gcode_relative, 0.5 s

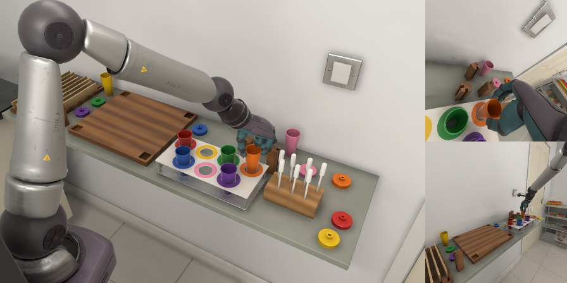R 467 -355 121, 0 1 -100, 54 -84 -1, 36, tips 15 19 124, 24 70 125, 6 70 125, -10 43 56, -22 41 51. Base. Camera -289 -422 762, 76 18 -63, 23 -97 -1

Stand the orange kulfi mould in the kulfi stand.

G91 G1 X0.2 Y0.0 Z-18.7 A0.0 B0.0 C0.0 S21.2
